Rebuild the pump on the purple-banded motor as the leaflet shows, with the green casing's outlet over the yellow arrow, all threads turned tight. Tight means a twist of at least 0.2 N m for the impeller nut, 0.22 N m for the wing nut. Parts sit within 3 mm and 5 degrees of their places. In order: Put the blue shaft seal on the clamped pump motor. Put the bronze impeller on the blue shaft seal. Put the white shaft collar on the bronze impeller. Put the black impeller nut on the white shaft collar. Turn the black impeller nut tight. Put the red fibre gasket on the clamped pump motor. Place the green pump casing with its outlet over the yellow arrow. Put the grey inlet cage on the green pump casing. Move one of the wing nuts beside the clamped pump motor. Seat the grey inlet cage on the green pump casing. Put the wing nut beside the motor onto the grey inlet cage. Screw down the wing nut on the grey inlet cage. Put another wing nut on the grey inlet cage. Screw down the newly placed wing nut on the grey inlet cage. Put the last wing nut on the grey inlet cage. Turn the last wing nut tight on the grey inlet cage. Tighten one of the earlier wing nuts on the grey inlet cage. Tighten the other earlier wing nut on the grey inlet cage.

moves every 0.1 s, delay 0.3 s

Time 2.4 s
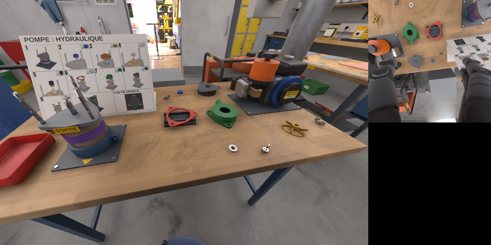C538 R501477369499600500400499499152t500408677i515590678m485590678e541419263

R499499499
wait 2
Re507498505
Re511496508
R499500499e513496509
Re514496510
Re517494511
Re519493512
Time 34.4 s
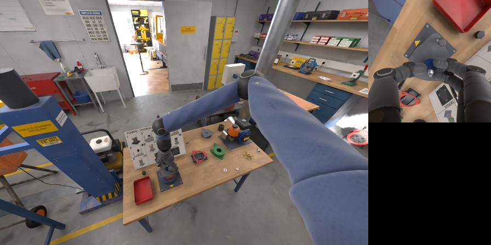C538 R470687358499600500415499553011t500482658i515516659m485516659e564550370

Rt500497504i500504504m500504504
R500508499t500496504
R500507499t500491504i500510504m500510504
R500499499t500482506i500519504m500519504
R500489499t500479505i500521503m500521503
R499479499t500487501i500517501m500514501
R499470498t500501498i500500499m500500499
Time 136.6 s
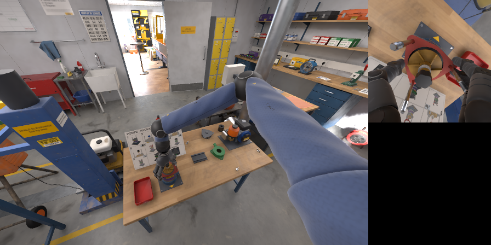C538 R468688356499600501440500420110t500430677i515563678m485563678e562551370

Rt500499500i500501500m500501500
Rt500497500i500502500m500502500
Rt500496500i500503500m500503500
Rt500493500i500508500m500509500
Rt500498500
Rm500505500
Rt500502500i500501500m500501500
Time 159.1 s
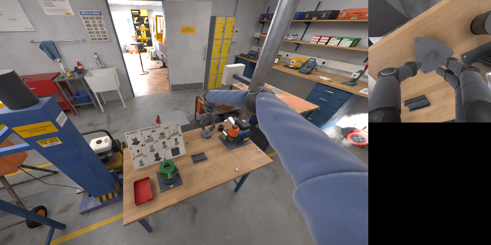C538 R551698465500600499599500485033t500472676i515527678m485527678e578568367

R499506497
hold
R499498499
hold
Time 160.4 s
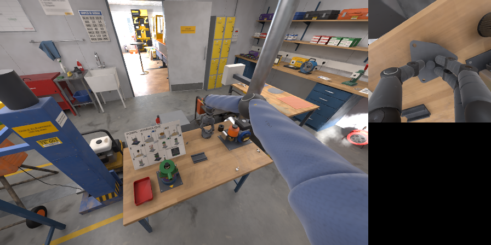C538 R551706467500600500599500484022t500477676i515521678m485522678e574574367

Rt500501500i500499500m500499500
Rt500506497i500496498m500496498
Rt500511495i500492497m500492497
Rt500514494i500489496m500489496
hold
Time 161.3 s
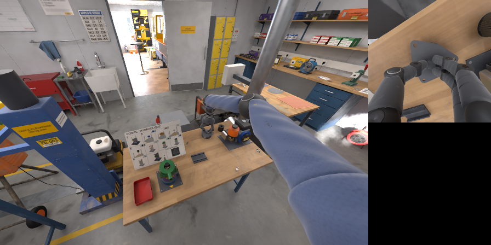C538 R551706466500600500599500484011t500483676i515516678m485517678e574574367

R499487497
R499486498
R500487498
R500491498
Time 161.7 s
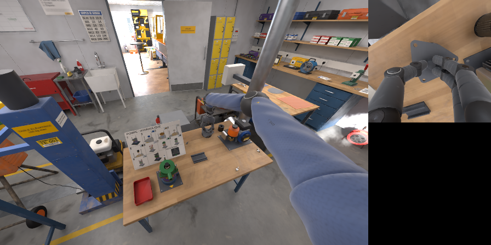C538 R551703466500600500599500484011t500484676i515516678m485517678e576572367

R499495498
R499497498
hold
hold
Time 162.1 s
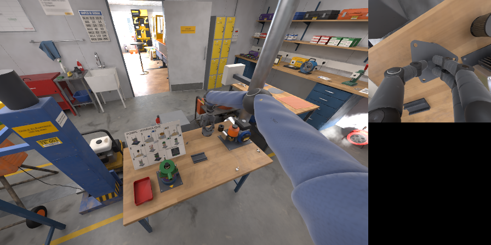C538 R551699467500600500599500484011t500484676i515516678m485517678e578568367

R496489493
R491480487
R482473475500501500500
R474471464499502500500
R468469457499502500500
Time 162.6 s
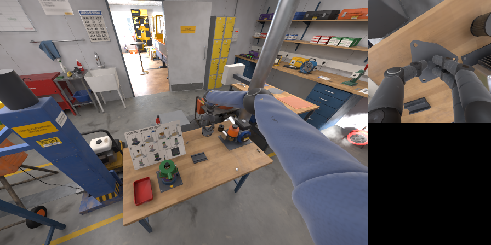C538 R551697465500600500599500484011t500484676i515516678m485517678e579567367

R465471453499502500500
R464473452499503500500
R463474451499503500500
R462474451499502500500
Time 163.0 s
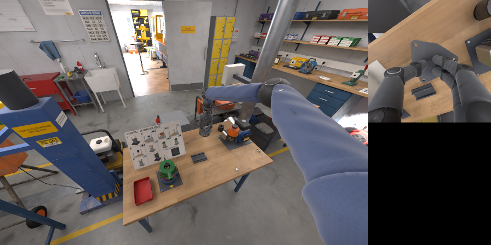C538 R541686452500600501598500482011t500484676i515516678m485517678e592555365

R463476450498502500500e504487498
R462476451499503500500
R463476451499503500500
R462476451e491478501
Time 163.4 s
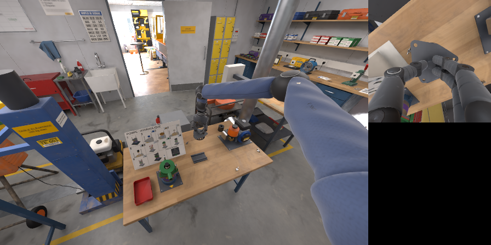C538 R526675432500600501598500478010t500484676i515516678m485517678e600548363

R462476451498502500500e485472502
R462476450498503500500e483481503
R462477450e483486503
R462476451499502500500e476473502
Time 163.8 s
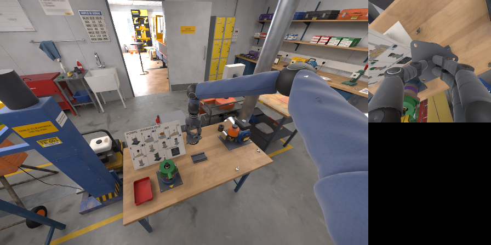C538 R511664411500600502597500475010t500484676i515516678m485517678e599540362

R463477452499503500500e475471501
R462477451499503500500e475481502
R462478450499502500500e475491504
R462479450499502500500e472492504
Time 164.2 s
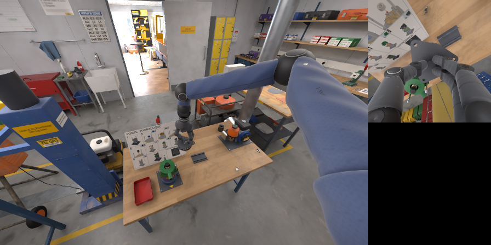C538 R495655390500600501596500471010t500484676i515516678m485517678e591529363

R461482450499503500500e467488503
R461488450499503500500e459477500
R465497454499502500500e459483500
R478516471e473507504
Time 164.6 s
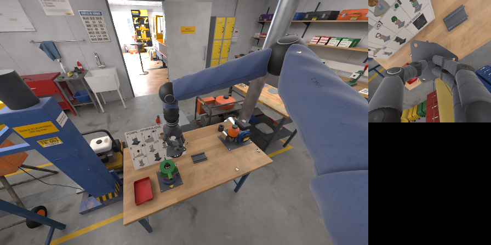C538 R480645369500600502595501468010t500484676i515516678m485517678e580522364

R491531489e488524507
R500530499
R501521500
R499509499
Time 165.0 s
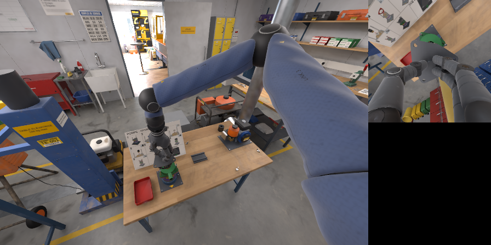C538 R467646351500600501594500465010t500484676i515516678m485517678e564516365

R498502497
hold
hold
hold
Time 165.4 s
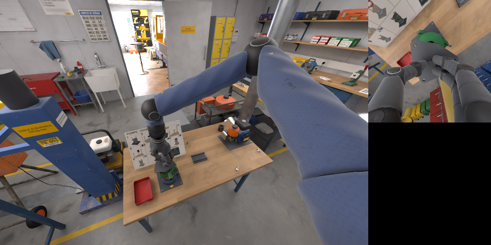C538 R466655350500600500594500465010t500484676i515516678m485517678e562523366

R499499500
hold
hold
hold
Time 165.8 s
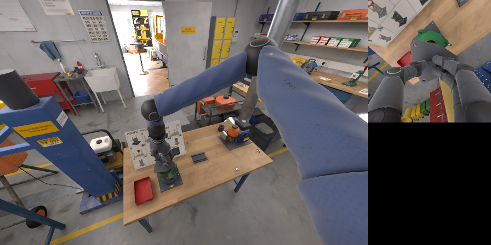C538 R467655350500600501594500465010t500484676i515516678m485517678e562524367

R501499505
R504500511
R505501515500501500500
R505503515
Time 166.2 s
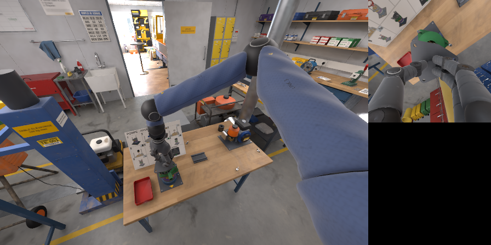C538 R466655351500600501594500465010t500484676i515516678m485517678e562524367

R503507510
R501511504501500500500
R499514500
R499513498
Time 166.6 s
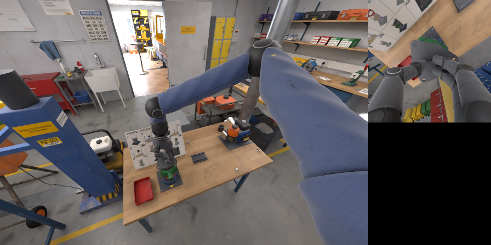C538 R469657357500600500593500464010t500484676i515516678m485517678e565525367

R499510498
R499507499
R499506499t500513495m500489496
R499505499
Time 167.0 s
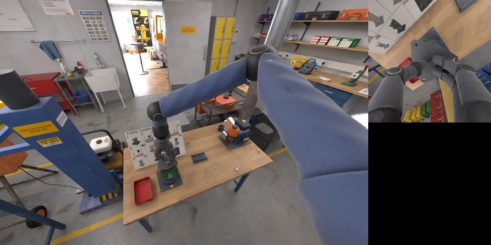C538 R469663358500600501593501464010t500484676i515516678m485517678e565529367

hold
R499500499
hold
hold
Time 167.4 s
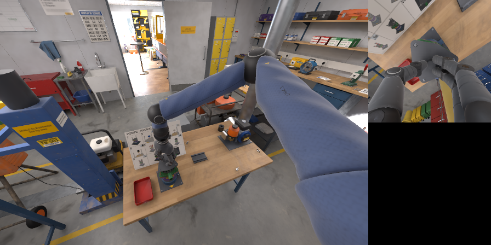C538 R469666358500600501593501464010t500484676i515516678m485517678e564531368

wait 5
R499501499e500500500
R499504499e498501500
R498504499e500504501
R498503499
hold
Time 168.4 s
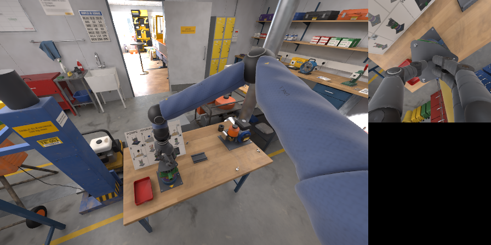C538 R469667358500600501593501464010t500484676i515516678m485517678e564531368

hold
R499501499t500510496i500492497m500492497
R499500499t500503499i500497499m500497499
Rt500499500i500501500m500501500
Rt500498500i500502500m500502500
Rt500497500i500503500m500503500
Rt500496500i500504500m500504500
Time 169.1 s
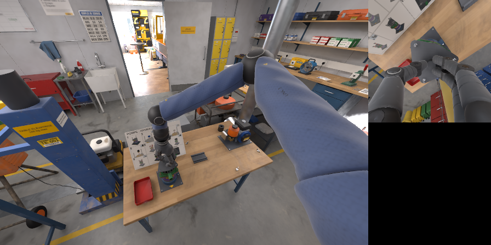C538 R469668358500600501593501464012t500483676i515516678m485518678e563532368

Rt500491500i500508500m500508500
Rt500490500i500509500m500508500
Rt500491500i500508500m500505500
Rt500494501m500503501
Rt500500501i500502501m500499501
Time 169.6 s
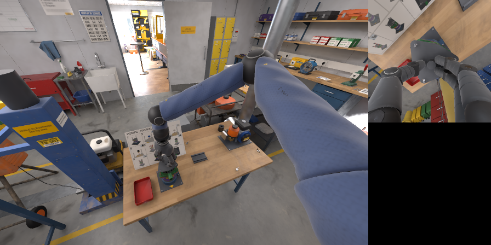C538 R469668358499600501593501464025t500476676i515523678m485524677e563532368

Rt500505499i500497500m500498500
Rt500513496i500490498m500492498
Rt500518494i500485496m500487496
R499494499t500512496i500489497m500490497
R499485499t500506499m500494499
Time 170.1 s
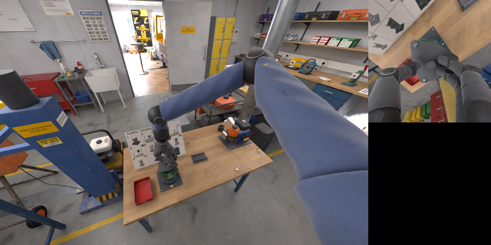C538 R469668358500600501593501464033t500471677i515528678m485527678e563532368

R502476505t500490505i500507503m500506503
R507471515501501501500t500488505i500508503m500507503
R514474528506503504500m500507503
R521484541512504508500t500498500i500502500m500502500e548492492
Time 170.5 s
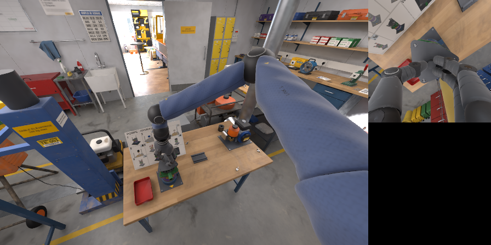C538 R469665358499600501593501464012t500483673i515518676m485518676e564530368

R525491549518504511500t500502499e555498490
R526495549523504511500i500499500m500499499e553506490
R525497548524505510500e548511490
R523497549523505508500e541514491
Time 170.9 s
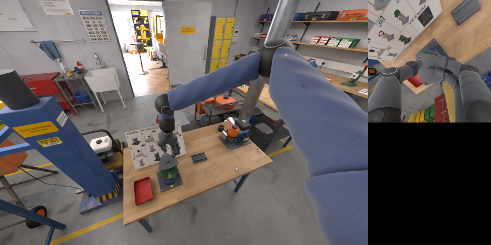C538 R475655371493599510592510461030t500472678i515525678m485525679e578524365

R524496552519505505500e536514491
R525495554512505503500e528511492
R526497555506505501500e522507493
R526498556502505500500
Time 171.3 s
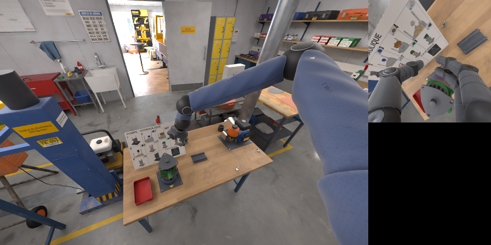C538 R485654394481589542586536463027t500475677i515524678m485524678e597527361

R524505554496505499500
R522515552489504498500
R518528544482503497500
R512538531476502496500e468523515
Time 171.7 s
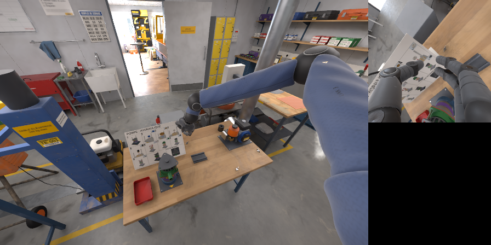C538 R497652418483584552582542460027t500475677i515524678m485524678e606529358

R506545518474500497500e457528518
R501549509475499497500
R500550503480500498500
R499547500487500499500
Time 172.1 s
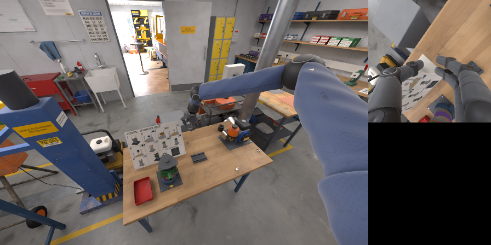C538 R504662436488593534581529449027t500475677i515524678m485524678e599536362

R500538499493500499500
R499526498
R499515498
hold
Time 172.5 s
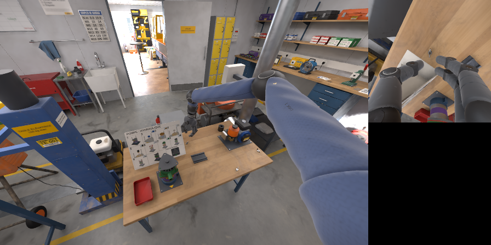C538 R506687439491600498582507443027t500475677i515524678m485524678e581552367

hold
hold
R499499499
hold
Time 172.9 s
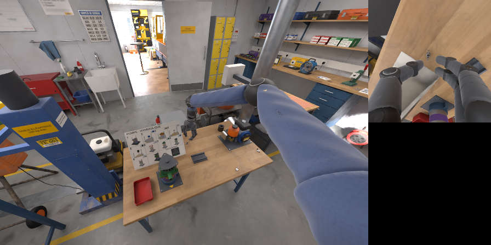C538 R506695438492600496582505443027t500475677i515524678m485524678e577558368

R499499499
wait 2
R498507499500502500500
R496516499500505500500
R495525498500508500500
R494528498500508499500
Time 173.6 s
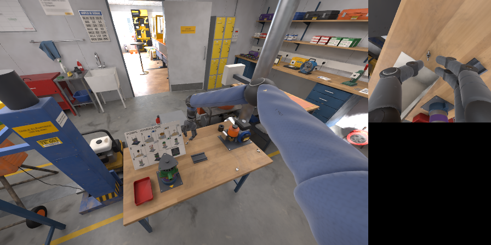C538 R506695439492600497582505443027t500475677i515524678m485524678e577558368

R495525498500506499500
R496520498500503500500
R498515498
R499511498
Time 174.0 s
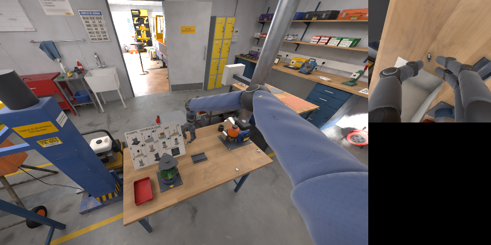C538 R505705439492600497576504435027t500475677i515524678m485524678e574566368

R499507499
R499506499
R499503499
hold
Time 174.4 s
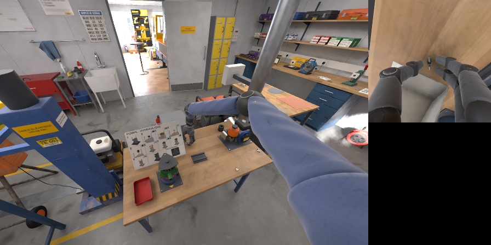C538 R504713438492600497574504433027t500475677i515524678m485524678e572572368

hold
R499498499t500505500i500496500m500495500
R499494499
Rt500505500i500495500m500495500
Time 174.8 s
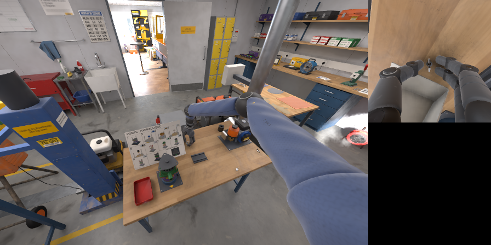C538 R504714439492600497574504433027t500475677i515523678m485524678e571573368

Rt500505500i500496500m500495500
Rt500505500i500496500m500495500
Rt500505500i500496500m500495500
Rt500505500i500496500m500495500
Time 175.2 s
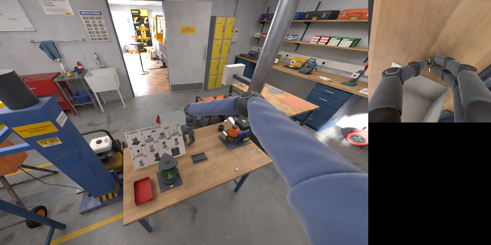C538 R504713438492600497574504433018t500479677i515520678m485519678e571572368

Rt500505500i500496500m500495500
Rt500505500i500495500m500495500
Rt500505500i500495500m500495500
Rt500501500i500499500m500499500
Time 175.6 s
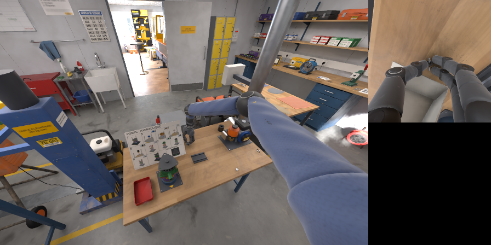C538 R504713438492600497574504433006t500486677i515515678m485514678e572572368

Rt500506497i500497498m500496498
Rt500511494i500493496m500492496
R499498499t500515492i500489495m500489494
R499496499t500514493m500489495
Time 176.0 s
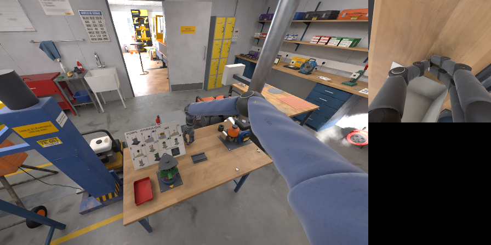C538 R504713438492600497574504433000t500489678i515512679m485511679e572572368

R499493499t500513494
R500491499
R501488499
R501487499
